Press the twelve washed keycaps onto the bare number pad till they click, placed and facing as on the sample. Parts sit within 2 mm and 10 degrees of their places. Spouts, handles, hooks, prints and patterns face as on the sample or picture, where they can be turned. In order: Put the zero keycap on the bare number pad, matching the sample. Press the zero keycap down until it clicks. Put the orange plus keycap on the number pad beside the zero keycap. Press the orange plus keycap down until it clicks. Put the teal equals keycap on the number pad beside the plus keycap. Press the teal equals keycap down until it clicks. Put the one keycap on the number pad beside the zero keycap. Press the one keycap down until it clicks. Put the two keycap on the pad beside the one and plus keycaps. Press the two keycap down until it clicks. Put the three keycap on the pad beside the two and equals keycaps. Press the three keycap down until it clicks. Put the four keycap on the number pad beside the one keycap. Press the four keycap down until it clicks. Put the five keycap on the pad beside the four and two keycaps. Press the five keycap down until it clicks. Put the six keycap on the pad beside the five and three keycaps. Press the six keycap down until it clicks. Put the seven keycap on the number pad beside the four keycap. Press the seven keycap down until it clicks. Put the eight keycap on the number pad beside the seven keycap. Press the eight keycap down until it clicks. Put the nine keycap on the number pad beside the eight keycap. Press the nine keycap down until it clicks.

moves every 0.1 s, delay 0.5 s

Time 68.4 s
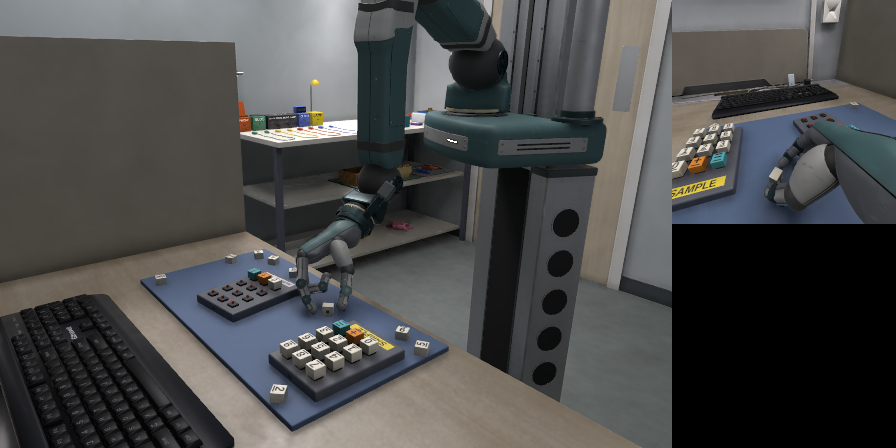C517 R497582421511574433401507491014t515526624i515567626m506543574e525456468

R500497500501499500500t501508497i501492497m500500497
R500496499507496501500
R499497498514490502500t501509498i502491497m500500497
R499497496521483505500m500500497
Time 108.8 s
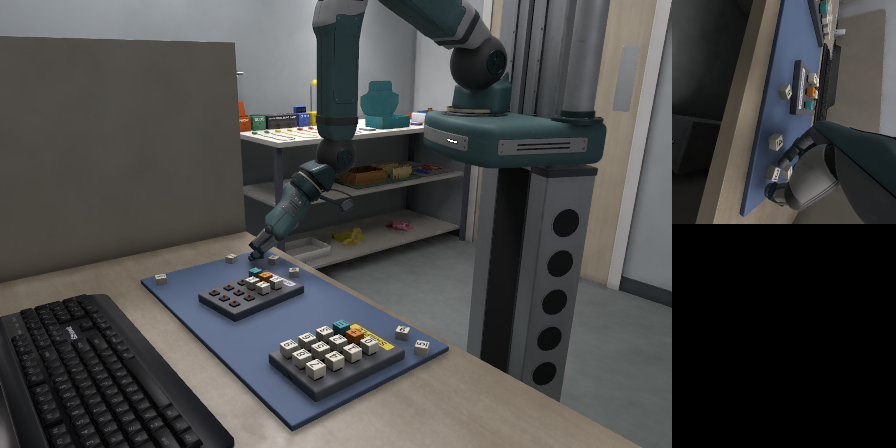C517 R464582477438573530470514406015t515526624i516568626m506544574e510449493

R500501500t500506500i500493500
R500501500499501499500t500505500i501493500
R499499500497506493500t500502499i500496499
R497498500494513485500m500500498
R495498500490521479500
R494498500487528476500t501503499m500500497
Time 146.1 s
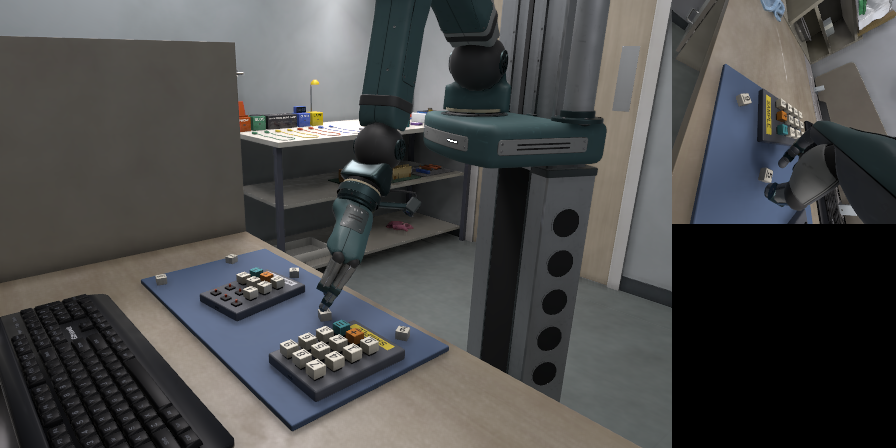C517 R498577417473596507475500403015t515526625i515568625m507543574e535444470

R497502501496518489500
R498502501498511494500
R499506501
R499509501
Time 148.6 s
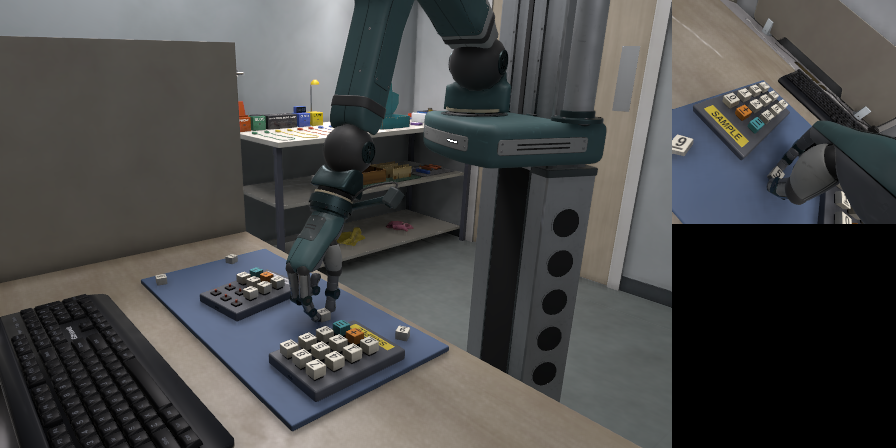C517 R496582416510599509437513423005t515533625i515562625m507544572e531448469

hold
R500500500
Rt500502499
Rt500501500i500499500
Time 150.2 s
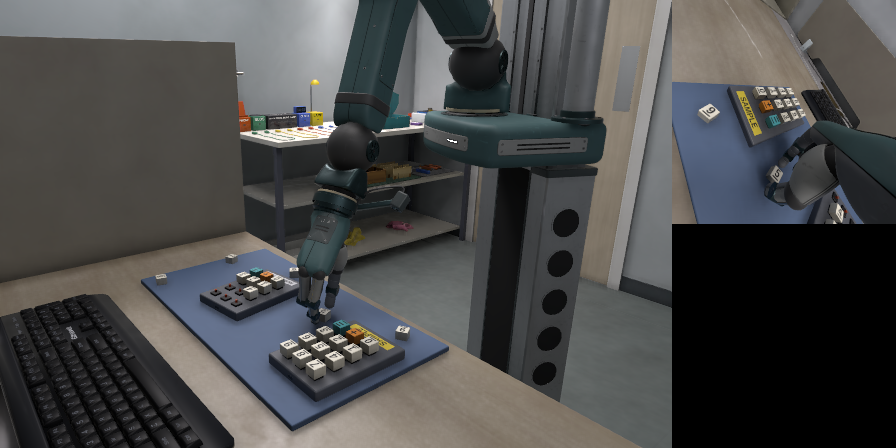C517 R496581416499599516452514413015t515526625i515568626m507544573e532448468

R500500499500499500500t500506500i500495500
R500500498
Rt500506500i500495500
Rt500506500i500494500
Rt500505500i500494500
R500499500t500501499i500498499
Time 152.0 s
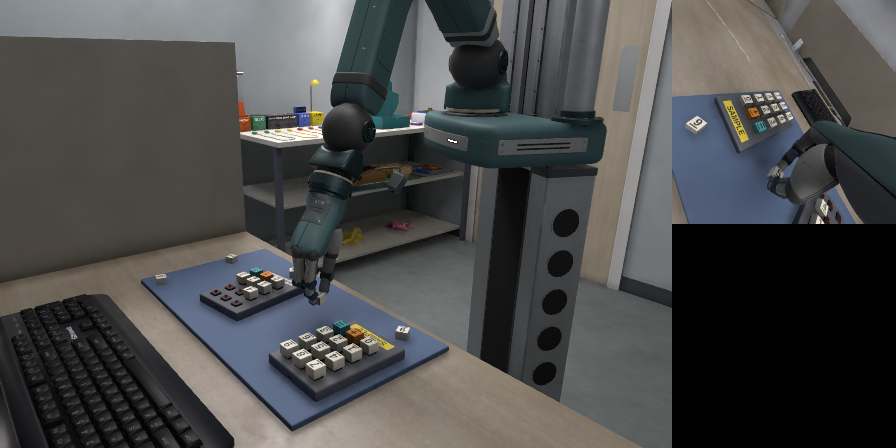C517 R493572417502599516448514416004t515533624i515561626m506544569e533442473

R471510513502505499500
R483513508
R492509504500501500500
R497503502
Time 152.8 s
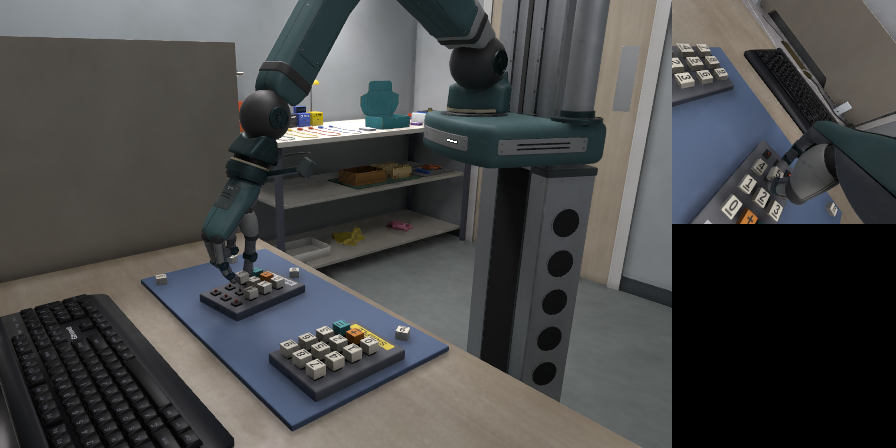C517 R463573429511597521434523429005t515533625i516561625m506544567e519450479

hold
R500502501
R501504502
R501506501
R500506500
R500506500
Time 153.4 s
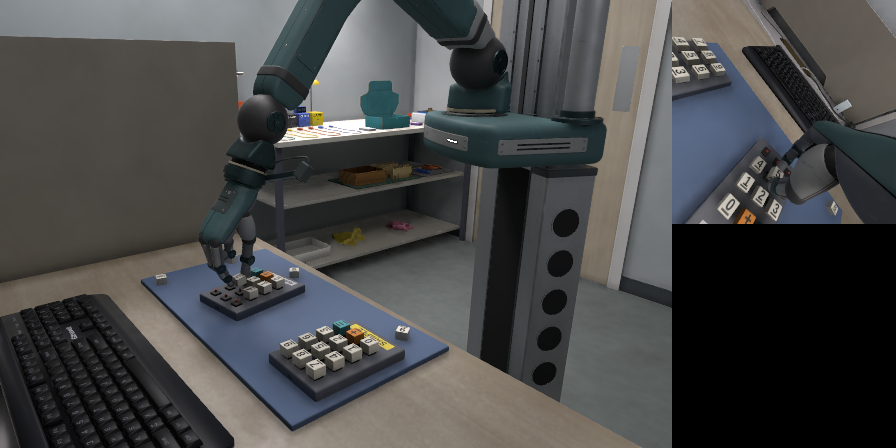C517 R463574429510597521434522429005t515533625i516561625m506544567e519450479

R500505501
R500506501
hold
hold
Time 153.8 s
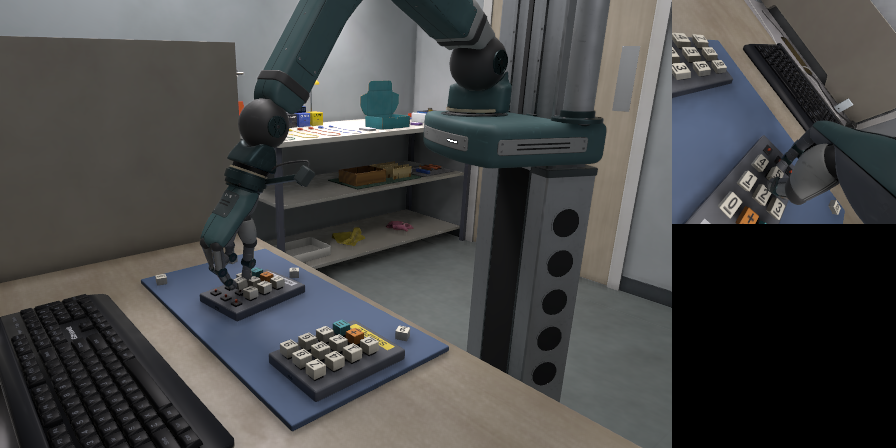C517 R463575430510597521434522429005t515533625i516561625m506544567e519451479

R499501500
hold
hold
hold
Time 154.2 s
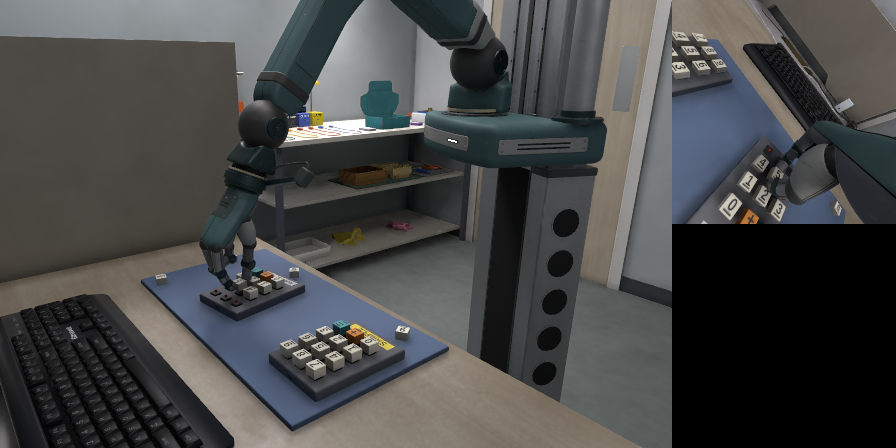C517 R463576429510597521434523429005t515532625i516560625m506544567e518451478

R501499500
hold
hold
hold
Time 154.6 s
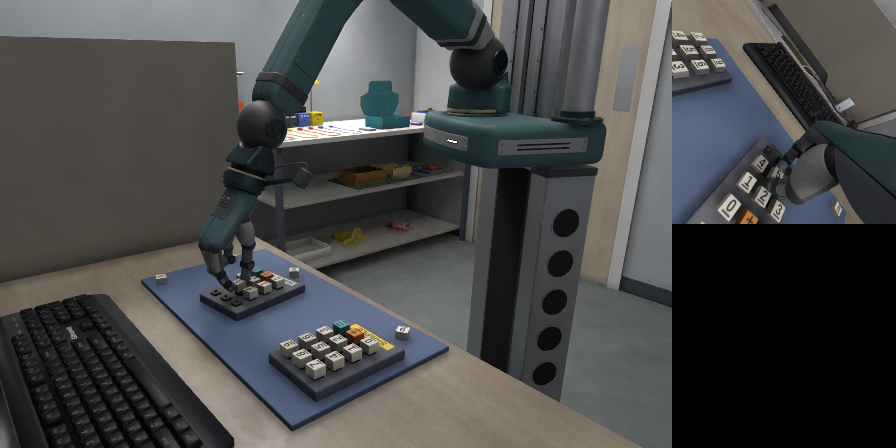C517 R463576429511597521434523429005t515532625i516560625m506544567e518451478

Rt500504499i500497499
Rt500501500i500499500
Rt500498500i500501500
Rt500496500i500503500
Rt500496500i500503500
hold
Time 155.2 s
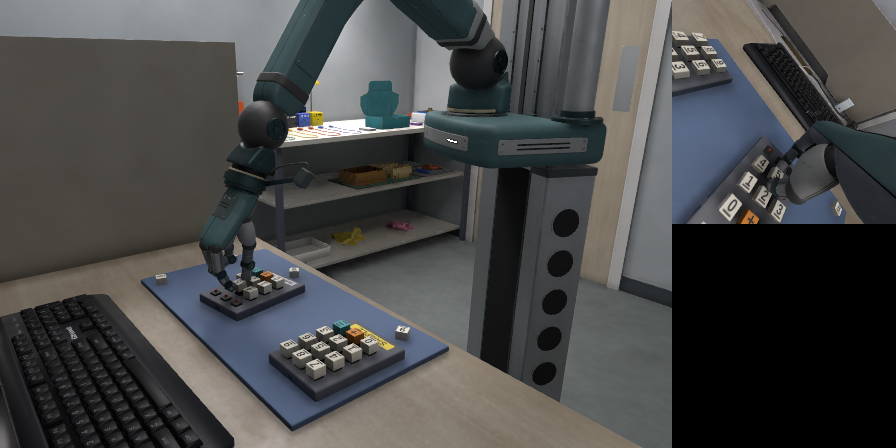C517 R463576429510597521434522429005t515532625i516560625m506544567e518451478

Rt500496500
hold
Rt500495501
R501500501t500495501
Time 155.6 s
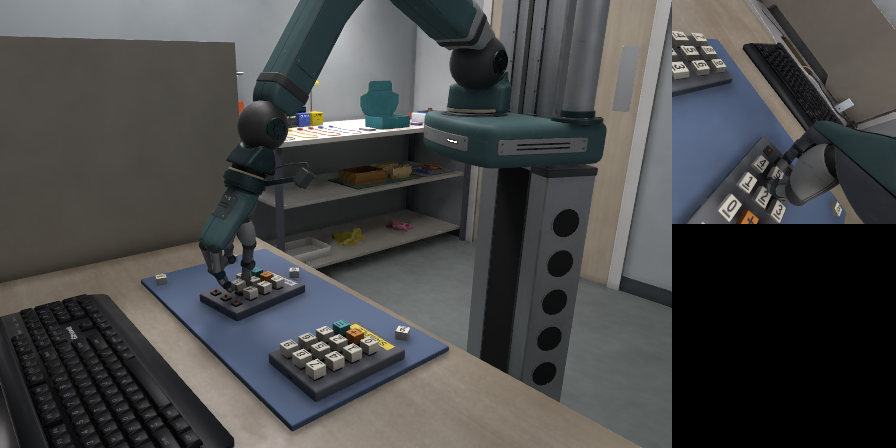C517 R463576429510597521434522429008t515531624i516563625m506544567e518451478

R501498502
R501495502t500494501
R501492501t500497501m500500502
Rt500501500
Rt500503500m500500502
Rt500503499m500500502
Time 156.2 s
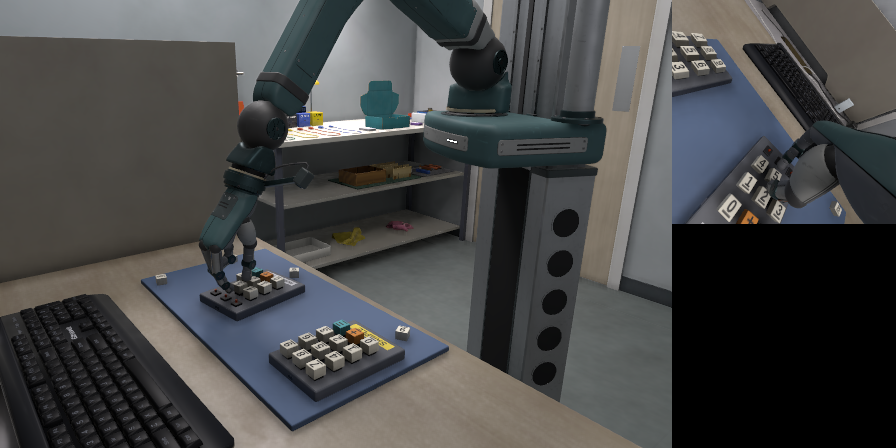C517 R463576429510597521434522429010t515529624i516564626m506544567e518451478

Rm500500502
R499500499498500502500m500500502
R496499497495500505500m500500502
R494499495493500508500m500500502
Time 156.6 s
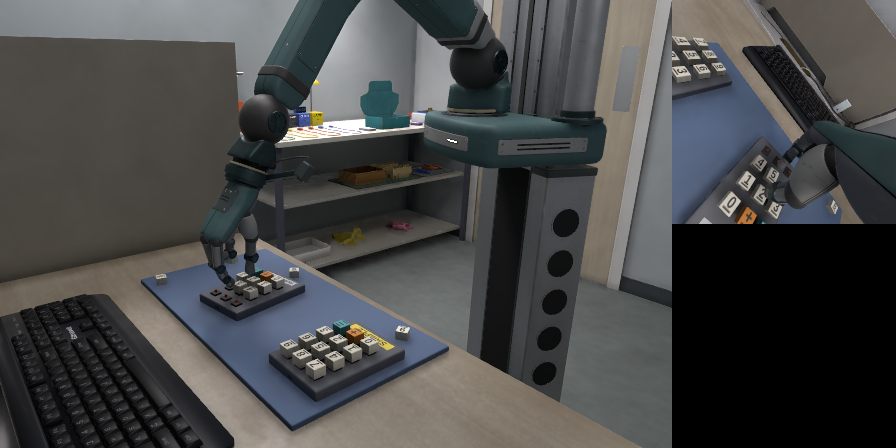C517 R463574430510597521434522429012t515527625i516565626m506544569e519450479

R492500493492500510500m500500502
R493502494493500509500m500500502
R496506497496500505500m500500502
R499510500m500500502
R500512500
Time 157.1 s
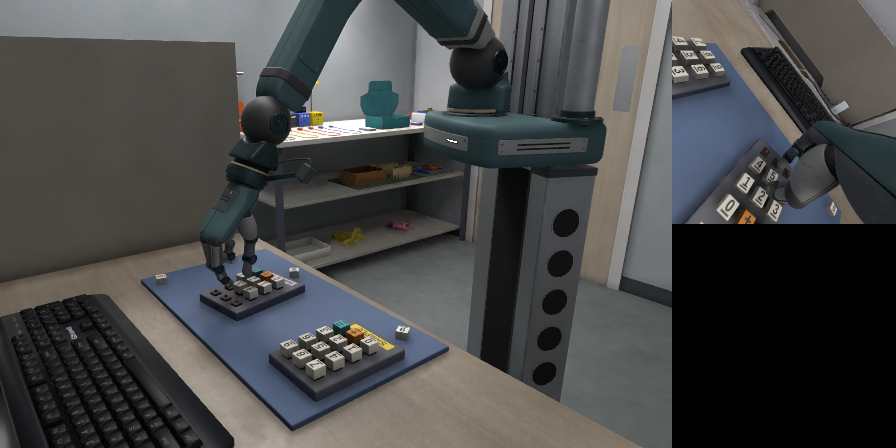C517 R462573429505598517432516428010t515529624i516565626m506543571e519449479

R500515501500500500500
R500517501
R500516501t501501501
R501511501
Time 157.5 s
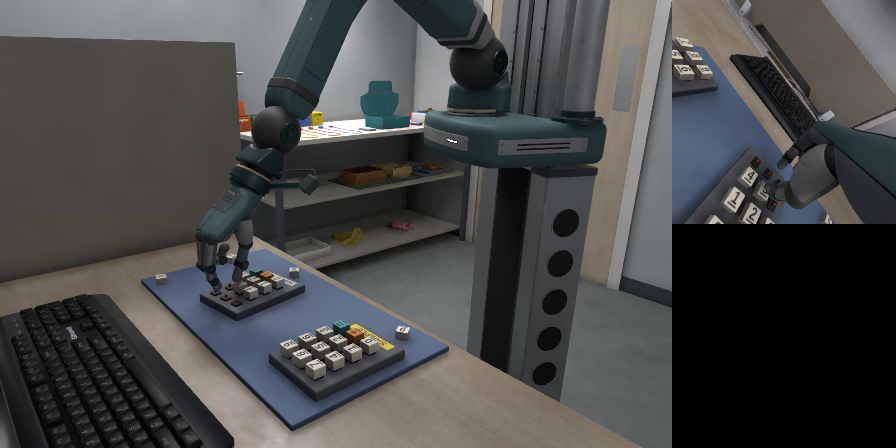C517 R459575426496600509432503427010t515529624i516565626m506543573e519450479

R501504501
R501498500
R500494500t502500501
R500494500
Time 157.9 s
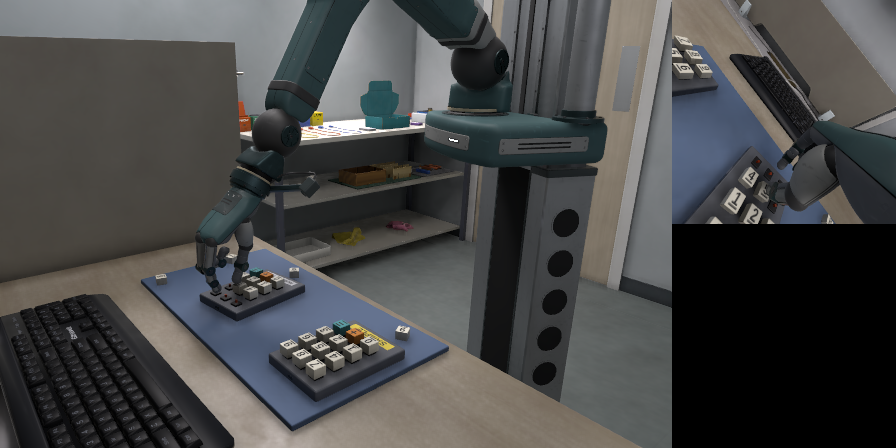C517 R459575426496600509431504427011t514528624i516565626m506543574e518451478

Rt500500499
R500499500t499500500
hold
hold
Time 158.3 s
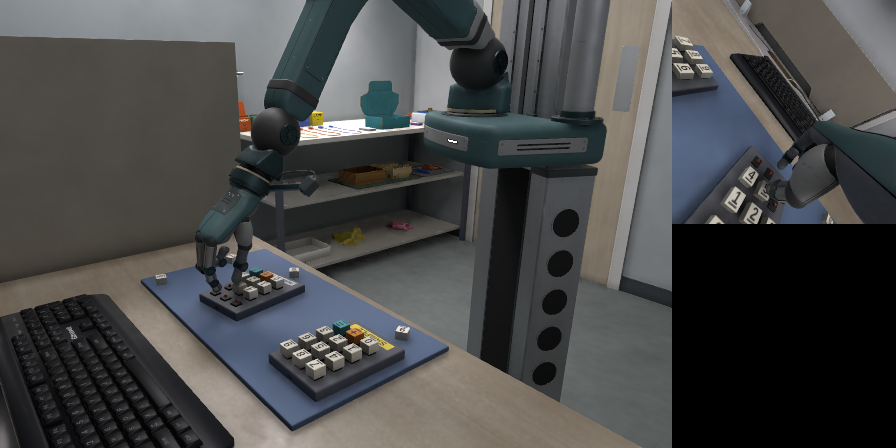C517 R459575426496600509432504427010t515529624i516565626m506543574e519450479

hold
R501495501500503497500t500499500i500501500
R501491504500507494500t500498500i500502500
R503491508500514488500
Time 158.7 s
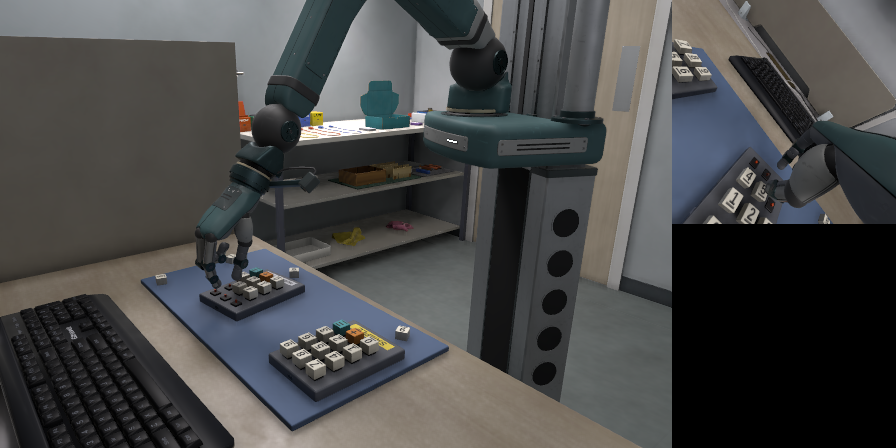C517 R459573426496600509432503427010t515529625i516565626m506543574e519449479

R505494511500521482500
R506497515502530476500
R507497518504537473500
R509498520506540473500
R510500520509541475500
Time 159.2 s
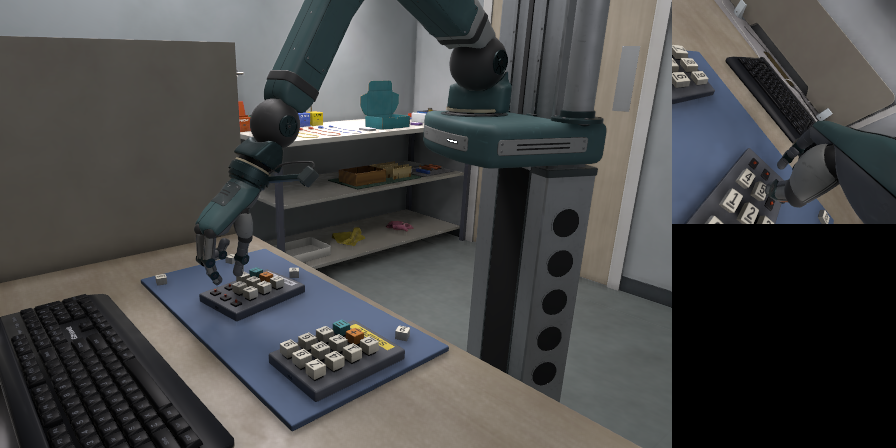C517 R460571427500600509428506430011t515528625i516565626m506543574e520448480

R511501520511542477500
R511501520514542479500
R512501520517541481500
R512502520520540482500
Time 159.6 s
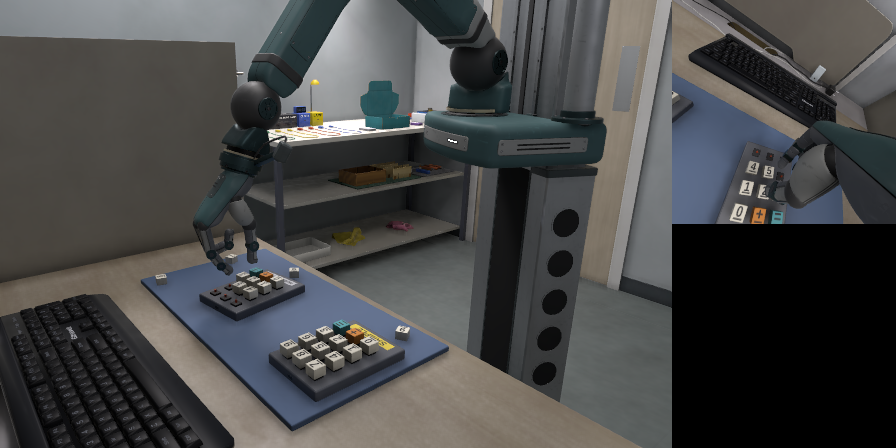C517 R464569433535594503413534465013t515527625i516566626m506543574e519447482

R514503519523539484500
R515503518525538486500
R515503517528535488500
R514504517530533490500
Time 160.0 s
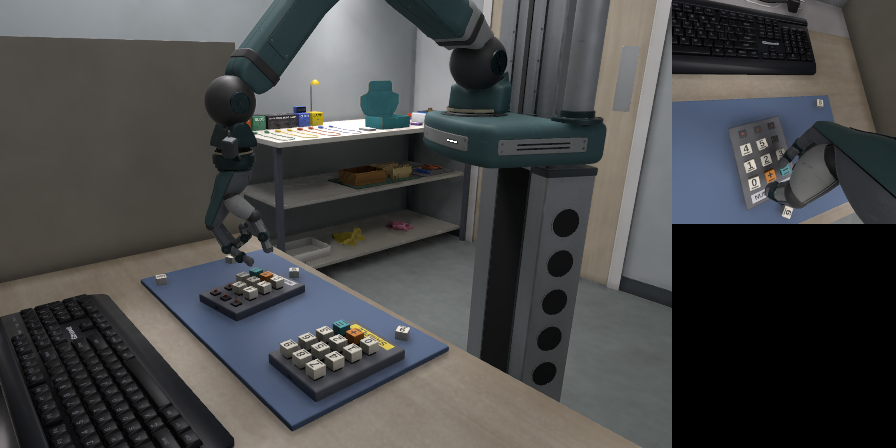C517 R470568441563576483430564532013t515527625i516566626m506543574e514453483

R512507514528527492500
R510511511524521494500
R508517507518513496500
R505522504511508498500
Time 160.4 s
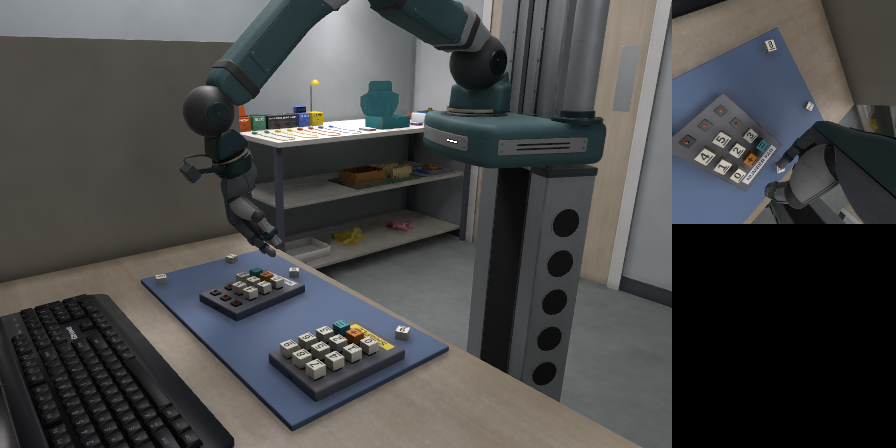C517 R476569449565570471477555580013t515527625i516566626m506543574e509461482

R502520502
R501515501501501500500
R500511500
R500508500
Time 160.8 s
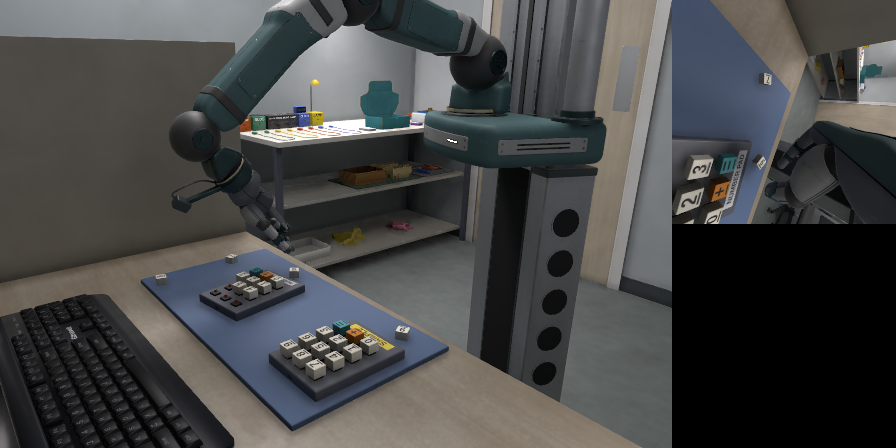C517 R480572455562574475514520597013t515527625i516566626m506543574e506473479

R500504500
R500501500
hold
hold
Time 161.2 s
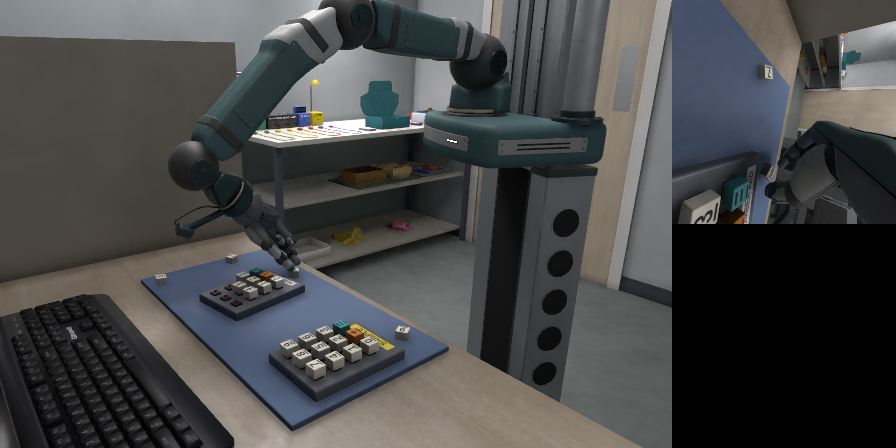C517 R481580456562575477519513597013t515527625i516566626m506543574e505480478

hold
R501500501499499500500t500508500i500495500
R503500501
Rt500507500i500494500
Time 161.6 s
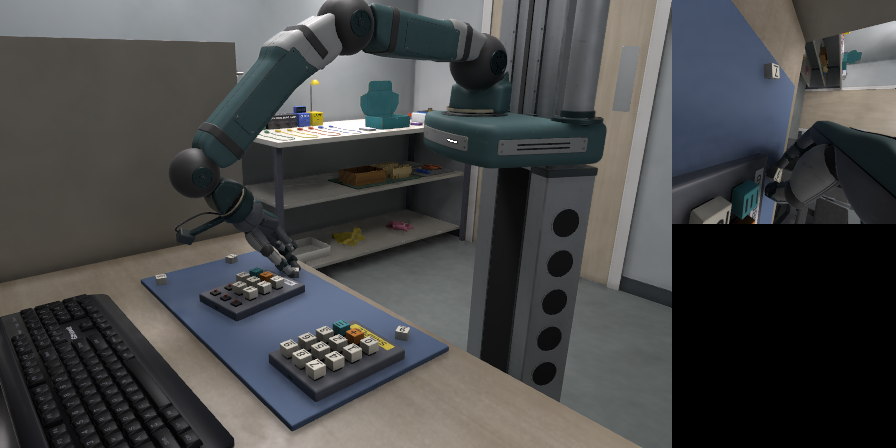C517 R481582456562575477519514597013t515527625i516566626m506543574e505481478

R501500500501501501500t500505500
R501500500503506508500t500504499i500496499m500500499
R503499501504512516500t500504498m500500498
R505497501507519523500m500500497
R506498500510525525500m500500497
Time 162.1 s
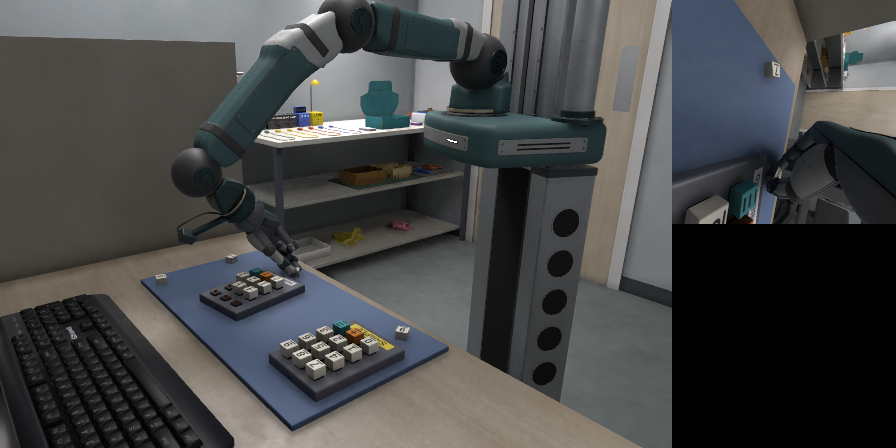C517 R482582456562575477518514597005t515533625i516563626m506543574e505480478

R506498499511529524500
R506499498511529521500
R505500498510525515500
R503500499508519510500
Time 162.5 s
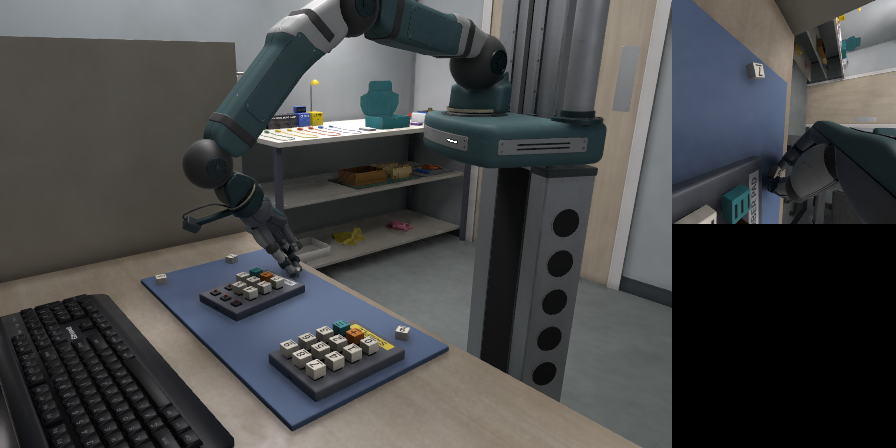C517 R482582456541587474531513594005t515533625i515562626m506544573e508469479

R501500499505511505500
hold
hold
R499501501
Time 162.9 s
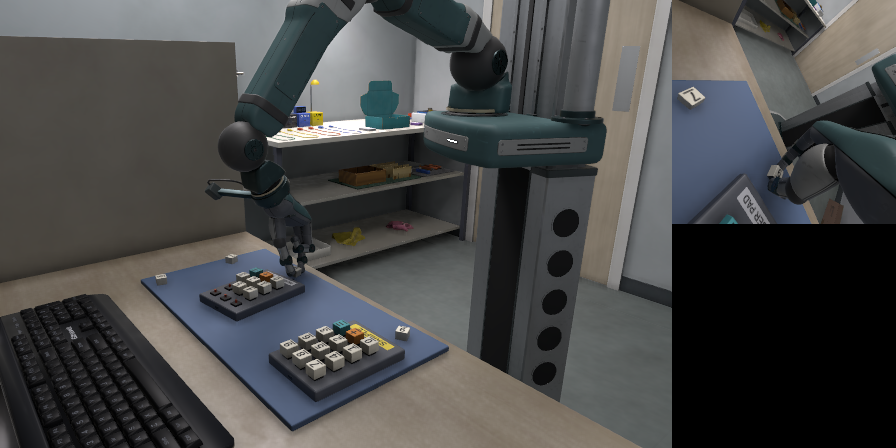C517 R483581456503598480562514577005t515533624i515562626m506544571e513459478

Rt501502499
Rt500501500i500499500
R500500500499499500500t500499500i500501500
Rt500497500i500503500
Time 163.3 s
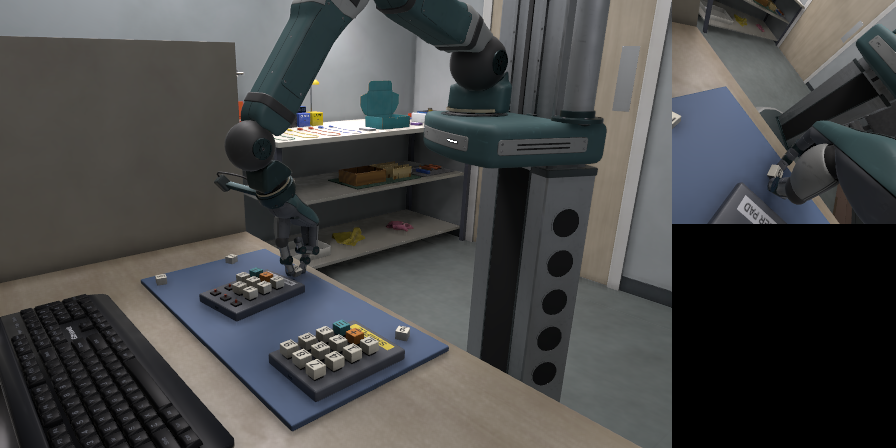C517 R483581456496599484569514571005t515533624i515562626m506544571e514459477

Rt500495500i500505500
R500499499499496498500t500494500i500506500m500500502
R500499499497491496500
R500500500496489494500i499502500m500500502
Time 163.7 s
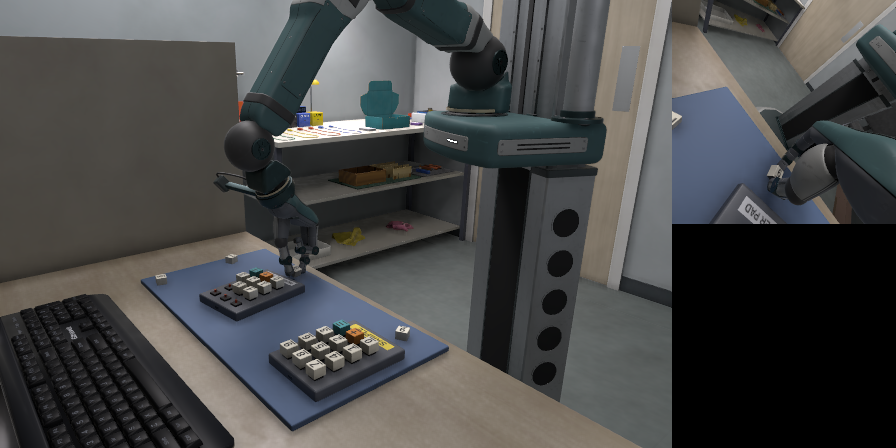C517 R483581456497599484568514572006t515532625i515562626m506544571e514459477

R499501501496489494500m500500502
R499500501497493497500i500499500
hold
R500500500500500500500
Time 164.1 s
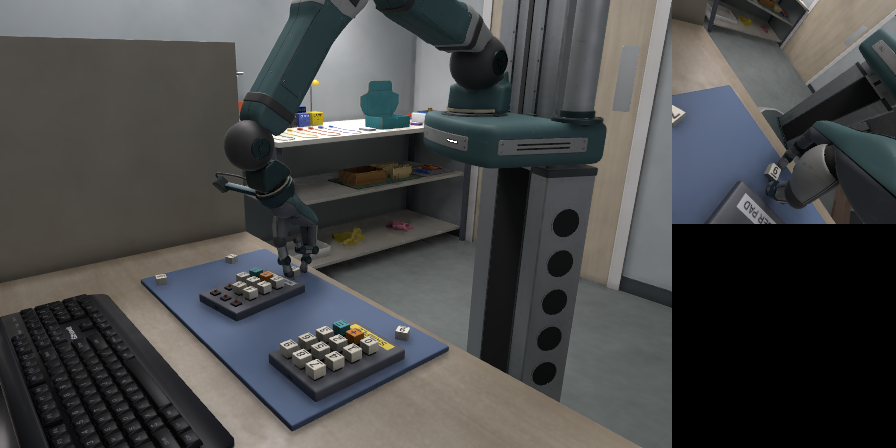C517 R483581455501598481564514575014t515527625i515568626m506544572e514459477

hold
hold
hold
R500497500
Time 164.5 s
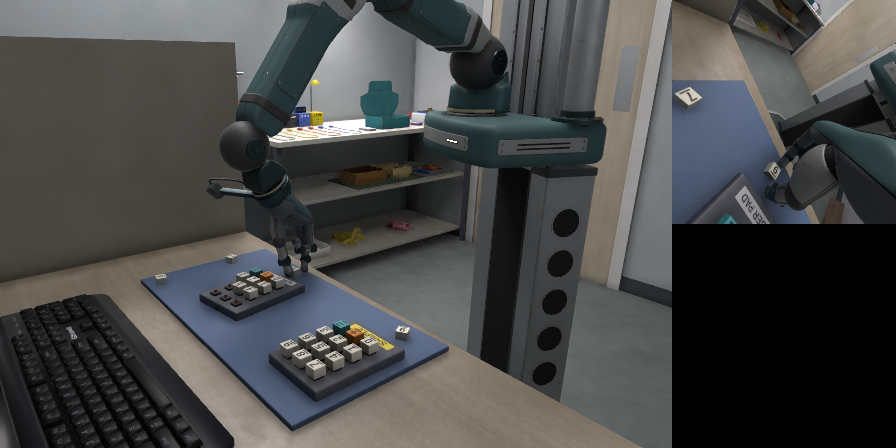C517 R483581456508597478557514581015t515526624i515568626m506543574e513459478

R500494500
R500490500
R500488500
R499491501500502501500
R498496502501504502500
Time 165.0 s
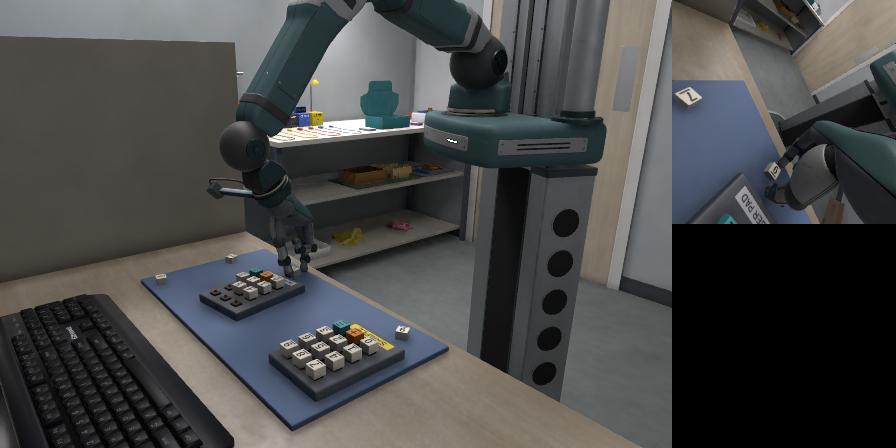C517 R483581456508597478557514581015t515526624i515568626m506544574e513459478

R498500503502505502500
R498502503501504502500
R499507502501502501500
R500510501
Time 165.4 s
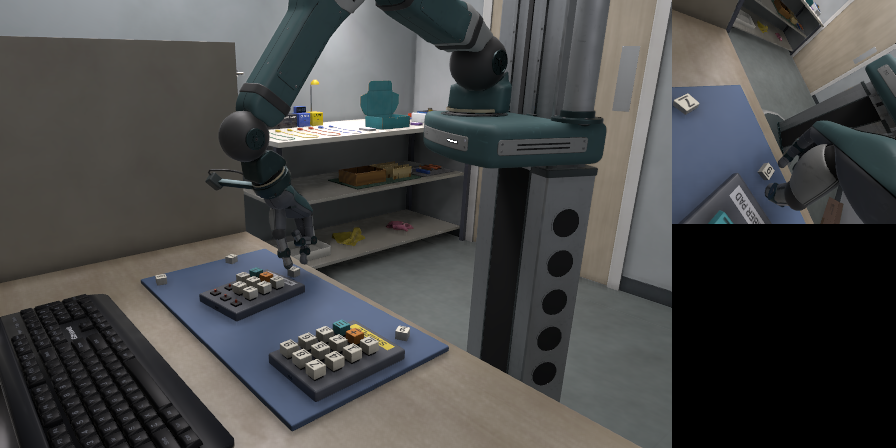C517 R483577456507597478558514580015t515526624i515568626m506544574e514456479

R500510500
R500508500
hold
hold
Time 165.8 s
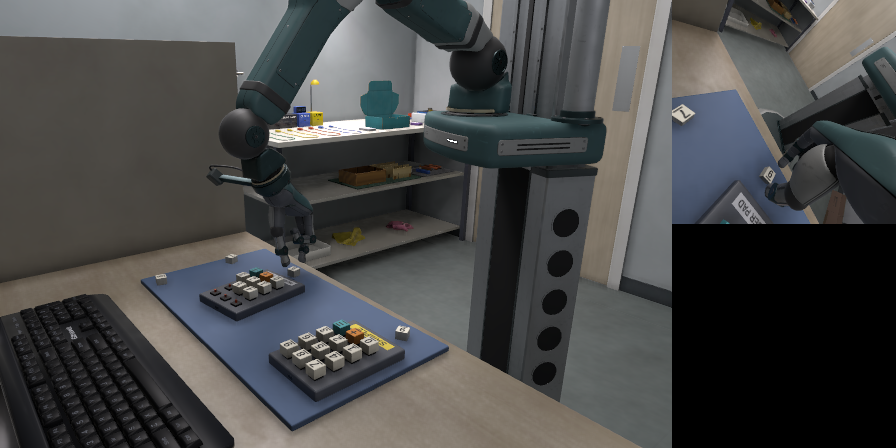C517 R482578457504598479562514577015t515526624i515568626m506544574e514457479

hold
hold
hold
R500501500t500506500i500493500
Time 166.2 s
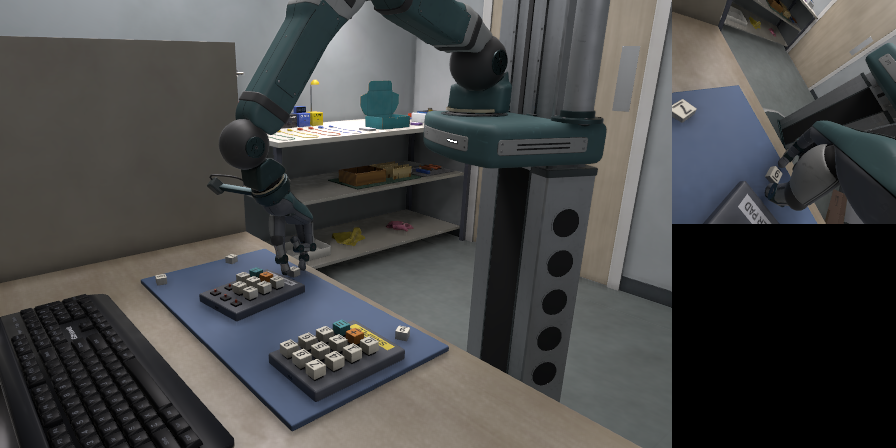C517 R482581457504598480562514577015t515526624i515568626m506544574e513459478

hold
R500501500i500493500
Rt501505500i501492500
R500500500t501502500i501493500
R500499500t501503499i501494498
R500498500t500506498i501494497m500500497
R500495500
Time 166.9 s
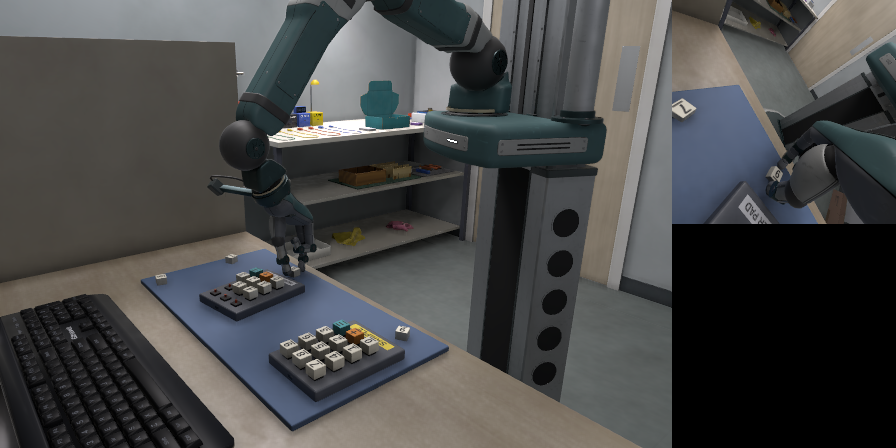C517 R482581457504598480562514577007t515531625i515562626m506544574e513459478

R500491501m500500497
R500487501t501505498m500500497
R499482500498498500500
R497480499495494500500t501505499m500500497
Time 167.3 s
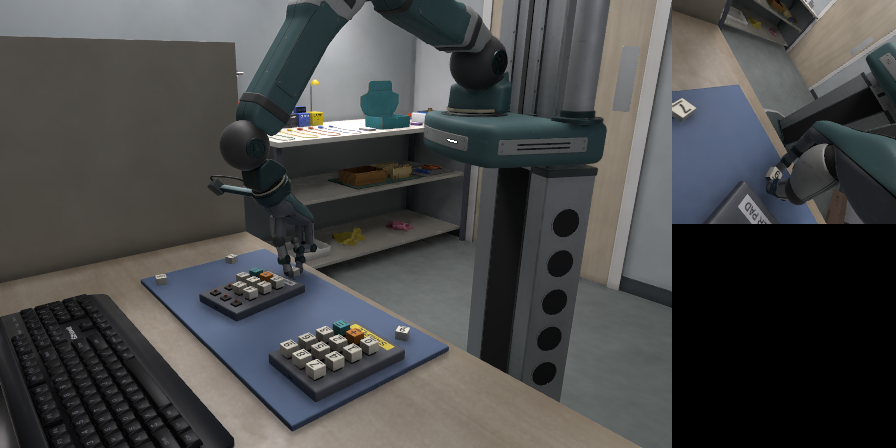C517 R482581457504598480562514577006t515530625i516559627m506544574e513459478

R494485497491487500500
R492493495487480499500t500504499i500497499m500500498
R489497493483472500500
R487498492480466501500t500505499
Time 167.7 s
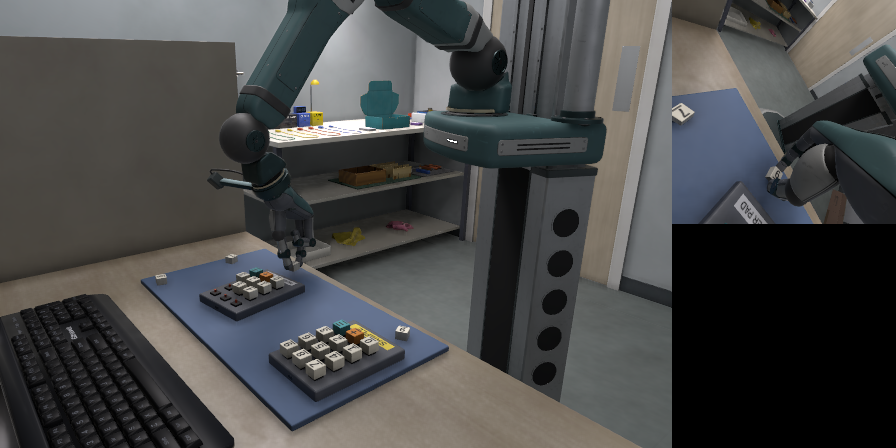C517 R482577457504598479562514578005t515531624i516559626m506544570e515455480

R487499491480463503500i501496499
R486500490482461504500
R486499489483460505500
R486499489485460507500
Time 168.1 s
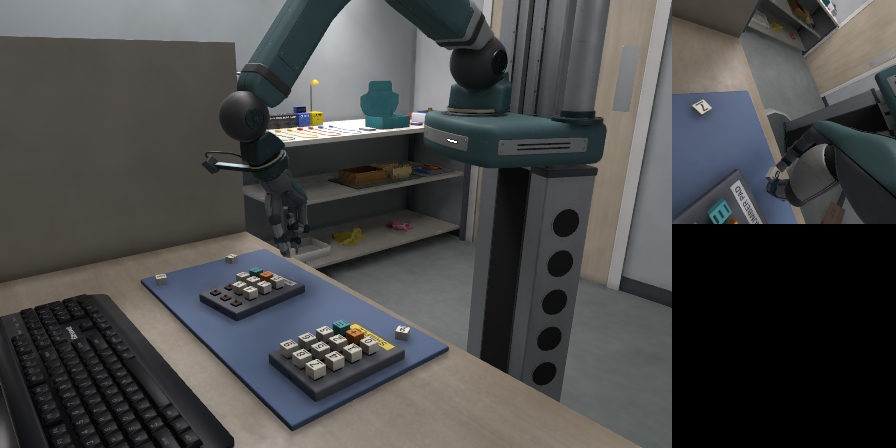C517 R480572455511593466543527586006t515531624i516559626m507544568e516450483

R487499489487459508500
R487500488489458509500i500495499m500500501
R487500487491457510500t501505499
R488500487492457511500i501494498m500500499
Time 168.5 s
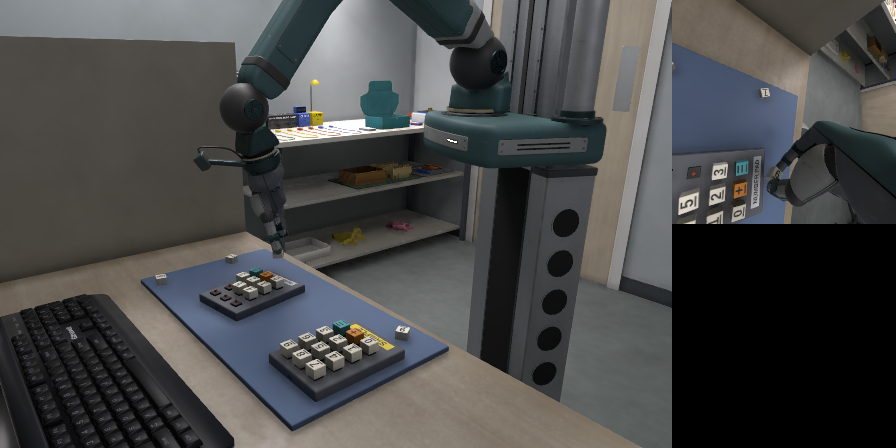C517 R475571451528584453499549587006t515531624i516560626m507544567e516448485

R488500487494457512500i501494498
R489500486496456514500
R490500486497456515500
R491500486499456516500
